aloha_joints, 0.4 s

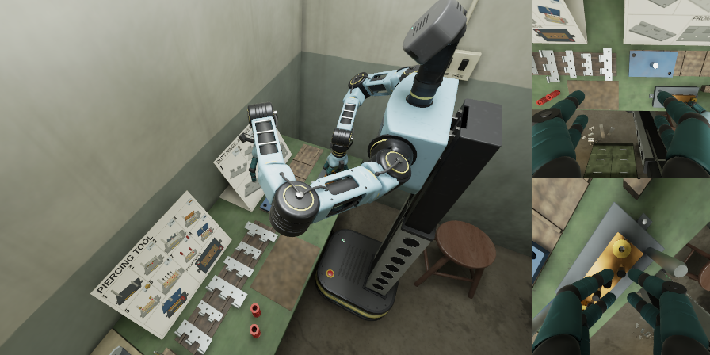R joints 59 34 -103 127 -129 83 59, 259 -69 94, 0 0 -100, -78 -63 0, 17, tips 18 -17 131, 19 17 131, -19 16 131, -19 -16 131. L joints 112 63 -100 116 -77 94 -38, 421 244 357, 0 0 -100, 0 -100 0, 93, tips 19 54 131, 19 -55 131, -19 -55 131, -19 55 131. Torso joints 792. Base. Camera 84 742 1002, 37 -54 -75, -87 -49 -8
[1.952, 1.097, -1.749, 2.021, -1.348, 1.641, -0.655, 0.83, 0.019, 0.054, 0.131, 0.019, -0.055, 0.131, -0.019, -0.055, 0.131, -0.019, 0.055, 0.131, 1.036, 0.600, -1.795, 2.209, -2.245, 1.447, 1.024, 0.16, 0.018, -0.017, 0.131, 0.019, 0.017, 0.131, -0.019, 0.016, 0.131, -0.019, -0.016, 0.131, 0.792, 0.000, 0.000, 0.000]

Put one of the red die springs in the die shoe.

[1.893, 1.418, -1.790, 2.154, -1.479, 1.626, -0.860, 0.56, 0.019, 0.037, 0.131, 0.019, -0.038, 0.131, -0.019, -0.038, 0.131, -0.019, 0.039, 0.131, 1.191, 0.743, -1.698, 2.268, -2.035, 1.467, 0.698, 0.16, 0.018, -0.017, 0.131, 0.019, 0.016, 0.131, -0.019, 0.017, 0.131, -0.019, -0.017, 0.131, 0.792, 0.000, 0.000, 0.000]
